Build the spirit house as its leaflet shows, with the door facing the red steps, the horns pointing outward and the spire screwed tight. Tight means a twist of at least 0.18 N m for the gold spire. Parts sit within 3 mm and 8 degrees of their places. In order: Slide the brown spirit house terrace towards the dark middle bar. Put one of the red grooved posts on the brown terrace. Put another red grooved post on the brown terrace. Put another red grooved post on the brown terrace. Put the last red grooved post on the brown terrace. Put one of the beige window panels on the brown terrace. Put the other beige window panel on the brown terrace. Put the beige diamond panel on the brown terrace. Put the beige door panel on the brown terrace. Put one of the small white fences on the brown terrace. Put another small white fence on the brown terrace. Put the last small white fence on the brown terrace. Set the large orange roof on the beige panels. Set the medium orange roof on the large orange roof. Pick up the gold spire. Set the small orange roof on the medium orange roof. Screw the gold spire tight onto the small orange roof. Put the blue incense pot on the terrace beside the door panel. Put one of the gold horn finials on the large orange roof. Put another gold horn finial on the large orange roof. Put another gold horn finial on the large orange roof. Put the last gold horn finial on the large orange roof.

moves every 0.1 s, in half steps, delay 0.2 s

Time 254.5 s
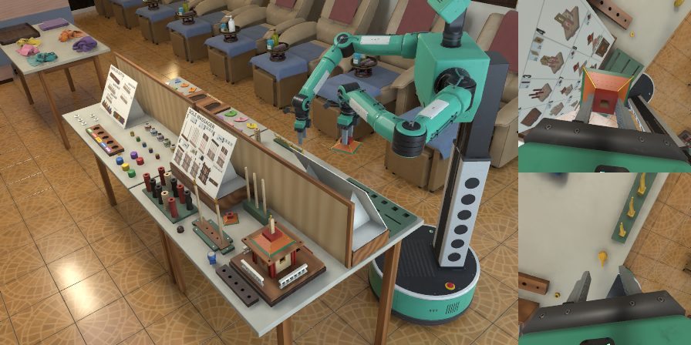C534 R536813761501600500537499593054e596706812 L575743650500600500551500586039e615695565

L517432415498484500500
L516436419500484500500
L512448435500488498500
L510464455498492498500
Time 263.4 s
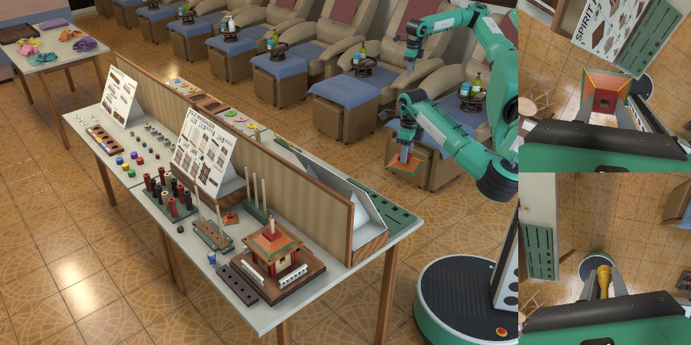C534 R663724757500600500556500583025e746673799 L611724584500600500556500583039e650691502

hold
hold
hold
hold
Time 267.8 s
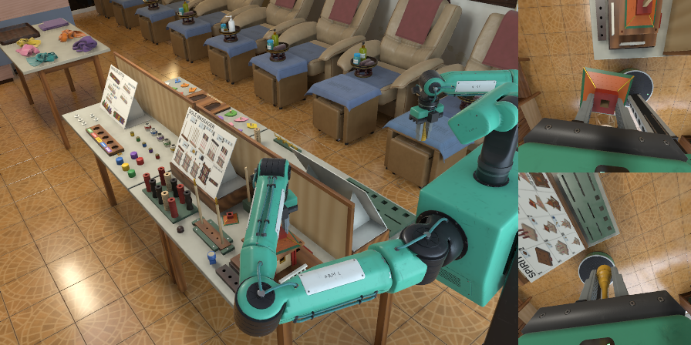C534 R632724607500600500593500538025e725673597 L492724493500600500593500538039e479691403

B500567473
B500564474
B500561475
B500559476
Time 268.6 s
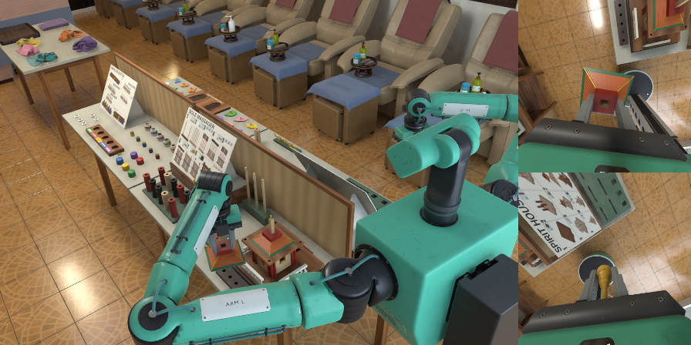C534 R609724573500600500597500523025e701673550 L453724482500600500597500523039e429691396

B499543483
B500539484
B500536486
B500532487
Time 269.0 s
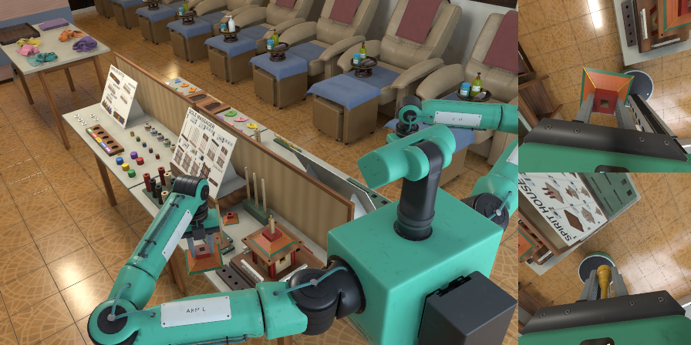C534 R601724563500600500598500518025e691673535 L441724480500600500598500518039e411691395

B500528489
B500523490
B500519492
B500515494
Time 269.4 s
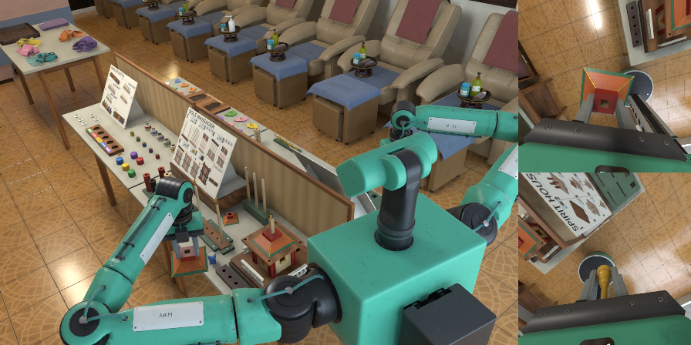C534 R595724557500600500599500515025e684673525 L433724479500600500599500515039e400691395

B499511496
B499507497
hold
hold
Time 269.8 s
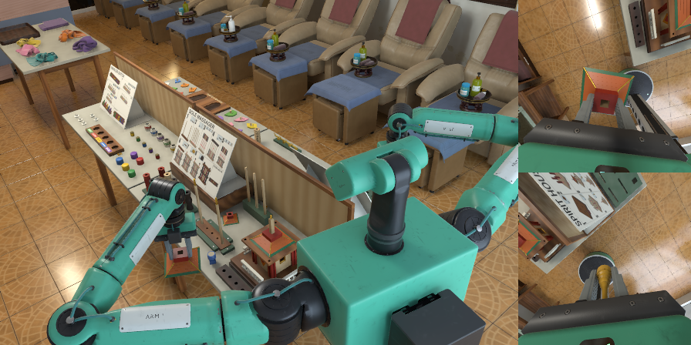C534 R593724554500600500599500513025e681673521 L430724479500600500599500513039e395691395

hold
hold
B500503498
B501508494
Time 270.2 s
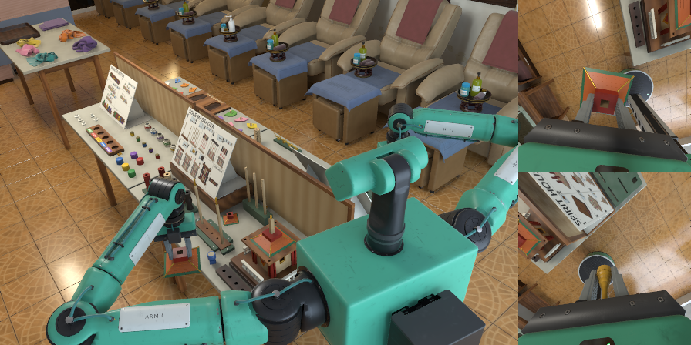C534 R594724555500600500599500513025e681673521 L430724479500600500599500513039e395691395

B502513489
B503517485
B504522481
B505527477
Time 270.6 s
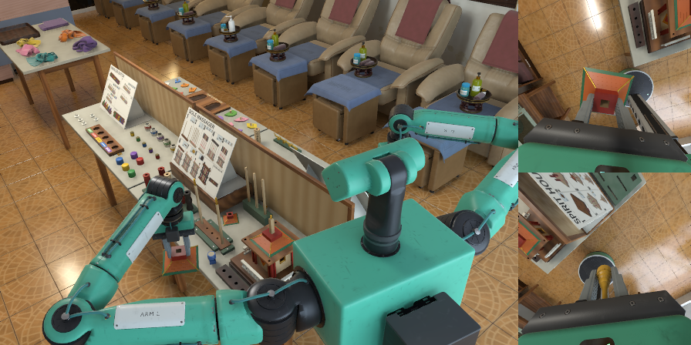C534 R593724552500600500599500510025e679673516 L428724481499600500599501511039e389691398

B506532473
B507537469
B508541465
B509545461
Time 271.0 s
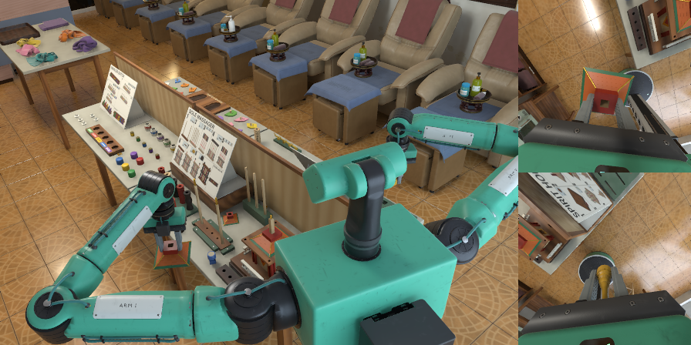C534 R591724546500600500600500503025e674673503 L420724488499600500600501503039e376691409

B510548458
B511552455
B512556452
B512559449
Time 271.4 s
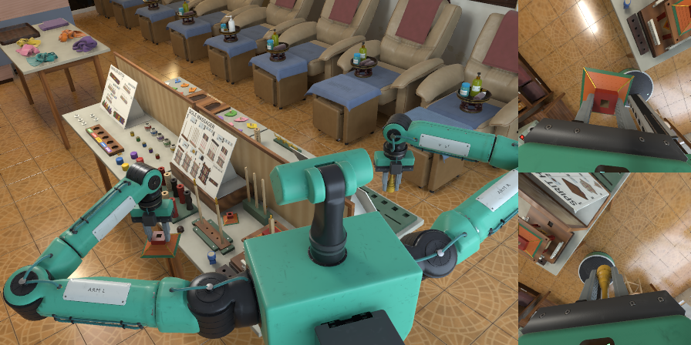C534 R586724537500600500600500490025e663673484 L410724500500600500600500490039e356691427

B513562447
B514565444
B515567442
B515569441
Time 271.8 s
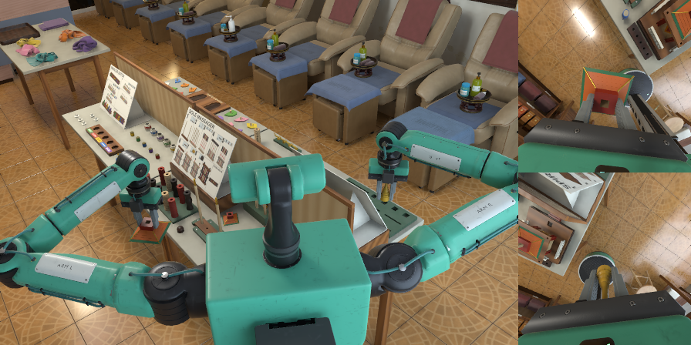C534 R579724525500600500597500475025e646673462 L399724517500600500597500475039e334691453

B515571439
B516572437
B516573437
B516575436
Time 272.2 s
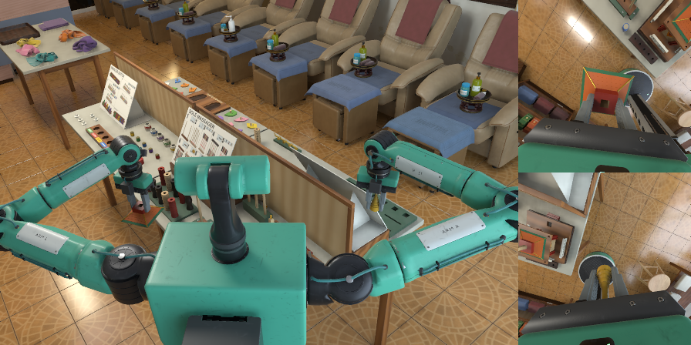C534 R568724514500600500591500458025e623673439 L389724539500600500591500458039e314691488

B517575435
B517575435
B517574436
B516574436
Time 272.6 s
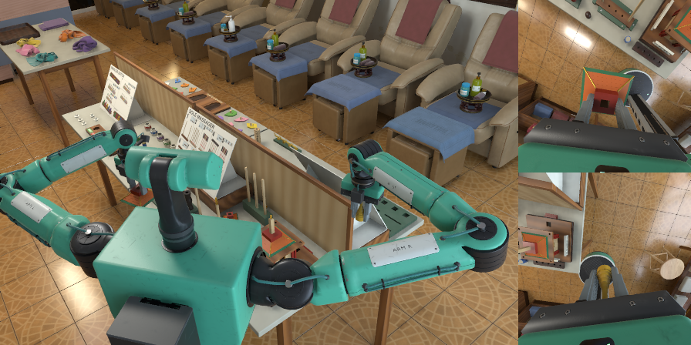C534 R554724505500600500581500441025e595673421 L384724563500600500581500441039e301691527

B516573437
B516572438
B516570440
B515568441
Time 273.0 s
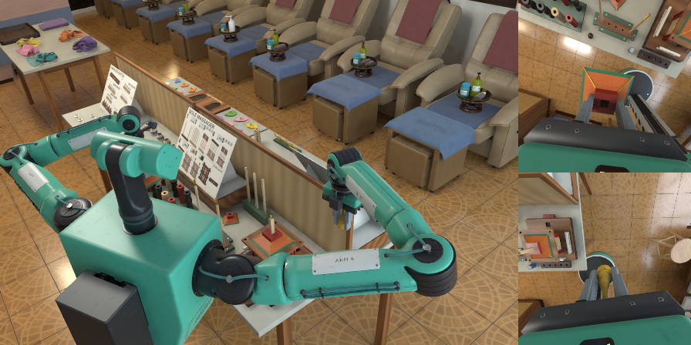C534 R540724499500600500568500427025e564673408 L383724588500600500569500427039e295691568

B514566443
B513563445
B513561448
B512558451
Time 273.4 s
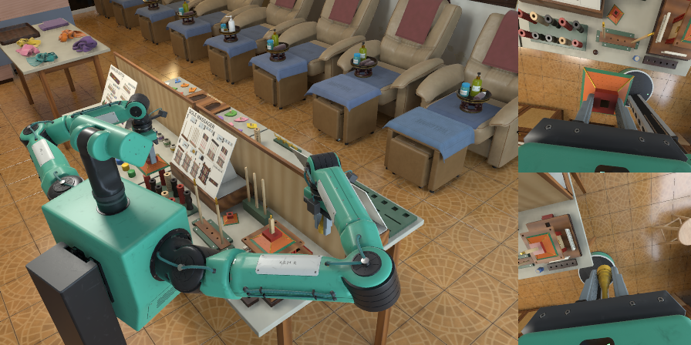C534 R526724495500600500555500416025e534673402 L387724610500600500555500417039e296691605

B511555453
B510550456
B510547459
B509543463
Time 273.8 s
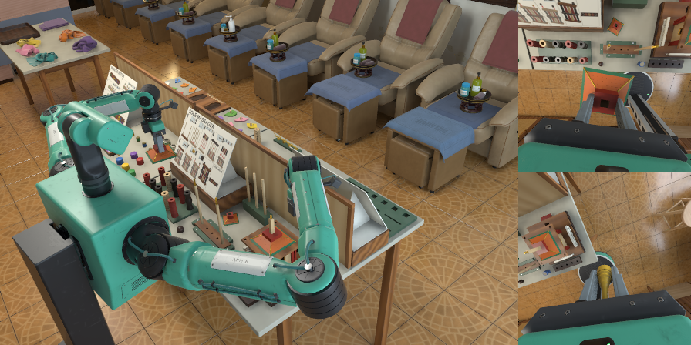C534 R514724494500600500543500410025e509673401 L392724627500600500543500410039e302691635

B507539467
B506534471
B506530474
B505525478
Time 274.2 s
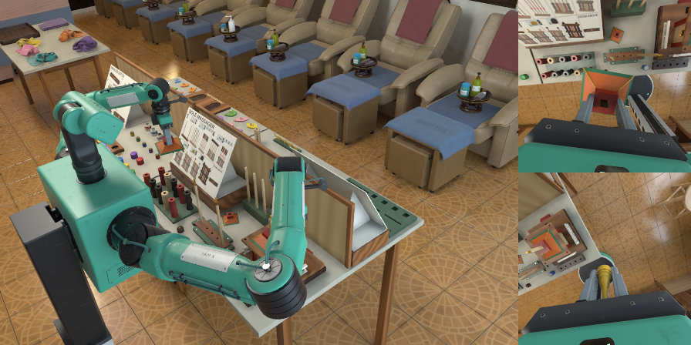C534 R505724495500600500533500406025e491673402 L398724639500600500534500406039e308691656

B503520483
B503515487
B502510491
B501506495
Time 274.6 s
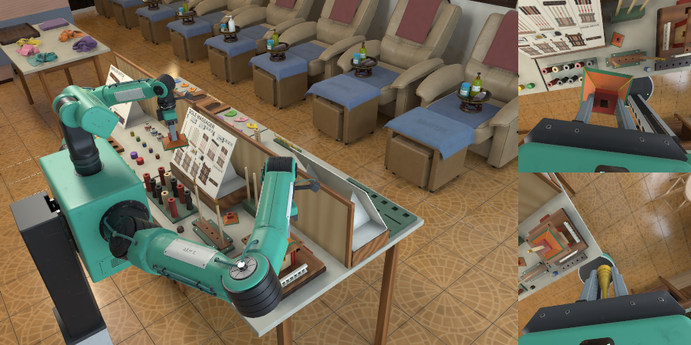C534 R501724495500600500528500404025e481673403 L401724646500600500528500404039e313691667

hold
hold
hold
hold
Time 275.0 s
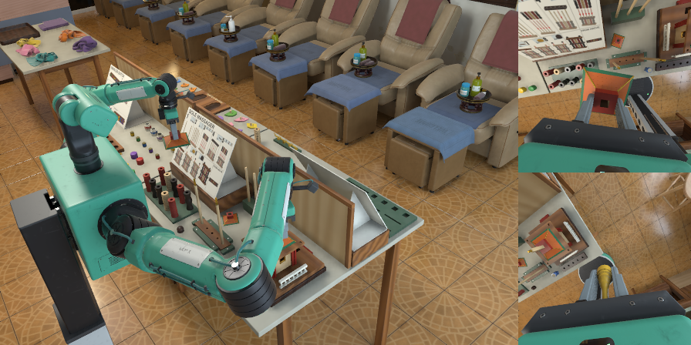C534 R500724495500600500527500404025e480673404 L402724646500600500527500404039e314691669

hold
L499500497
L514504483500498500500
L533508467500496500500
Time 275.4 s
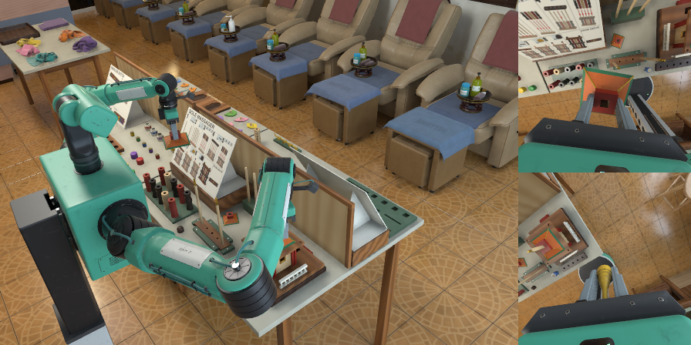C534 R500724495500600500527500404025e480673404 L402724646500600500528500404039e314691669

L555514448500494500500
L571520435500492500500
L577522427500492500500
L578522425499490497500e608494502
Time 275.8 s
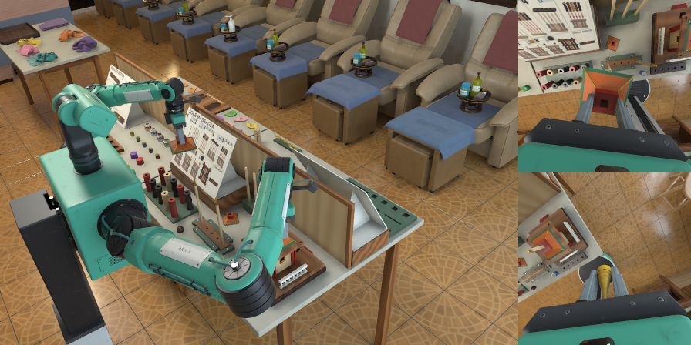C534 R500724495500600500527500404025e480673404 L415728634499600500532501405039e329690671

L577522427499490497500e611492494
L576520428498492499500
L576520428500492500500
L576522428501490498500
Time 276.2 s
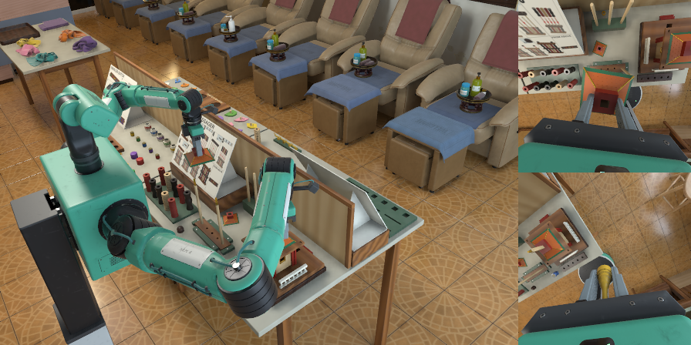C534 R500724495500600500527500404025e480673404 L432733619499600500539500408039e352689671

L576522428499490497500
L576522428498492499500e603504464
L576522428498492499500e603504457
L576522428501490498500e598508453
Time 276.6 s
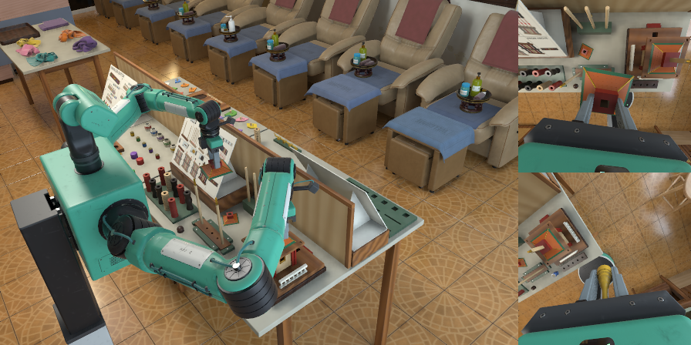C534 R501724495500600500527500404025e480673404 L449738603499600500545500411039e375691664

L576522428501490498500e595506446
L576522431499492497500
L576520431498492499500
L575520430498490499500
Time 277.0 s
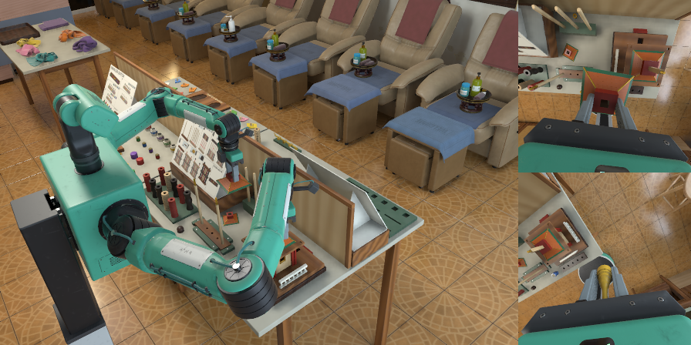C534 R501724495500600500527500404025e480674404 L464743590500600500550501414039e395692653

L576522431501490498500
L576524431501492498500e574512425
L573528433499492497500e567514424
L565534440499492497500e557516428
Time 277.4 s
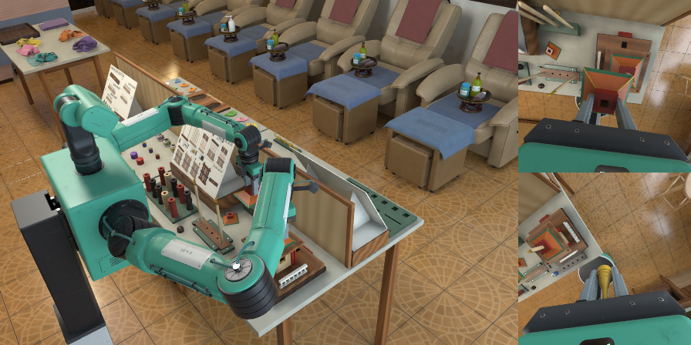C534 R501724495500600500527500404025e480673404 L481748575499600500556501417039e413695638

L543538462499494497500
L520534482
L504520498
hold
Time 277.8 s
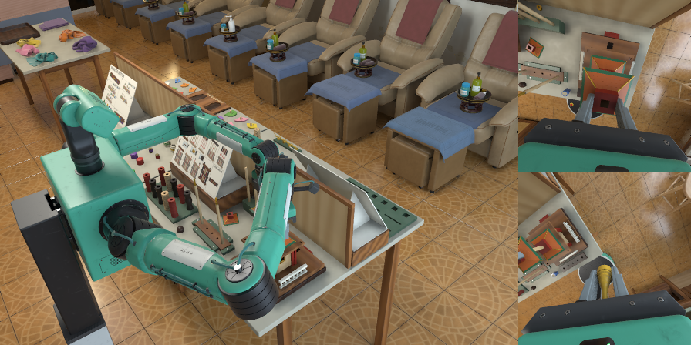C534 R501724495500600500527500404025e480673404 L492757565500600500559500420039e421698627

hold
hold
L497498501
hold
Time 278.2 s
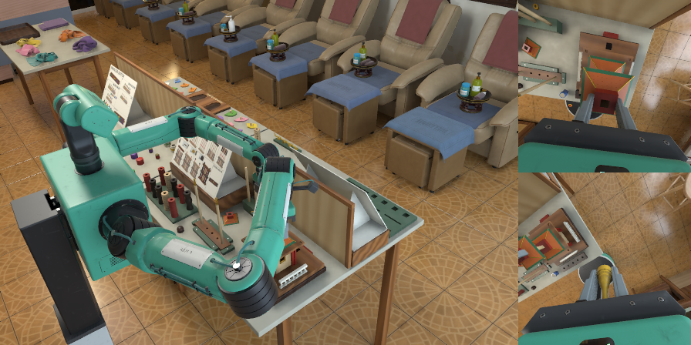C534 R500724495500600500527500404025e480673404 L492757565500600500559500420039e421699627

L498504503
L500512507
L502518508502502501500
L501520506
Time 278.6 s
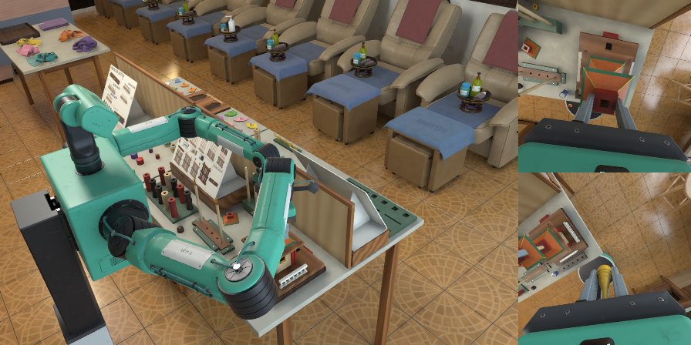C534 R500724495500600500527500404025e480673404 L492758566500600500559500419039e421700627

L499520502500500500500
L496520502
L494522501
L494528501
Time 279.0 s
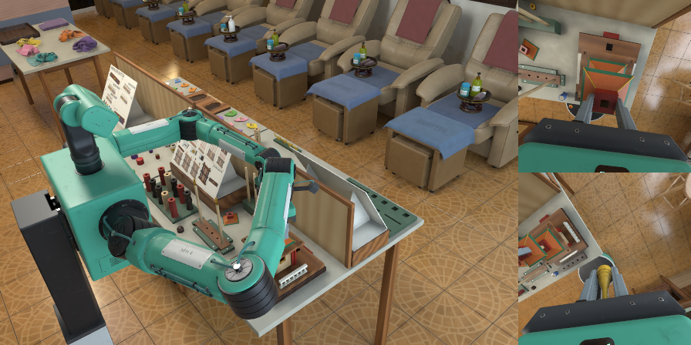C534 R501724495500600500527500404025e480673404 L492764566500600500559500419039e421703627

L497536501
L497546501
L496552499e504522491
L497548501e500524493
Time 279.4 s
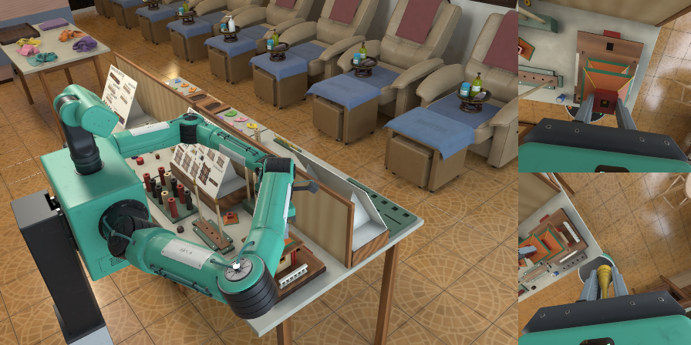C534 R500724495500600500527500404025e480673404 L492771566500600500559500419039e421707626

L496538502e504522491
L494528501
L497516501
hold
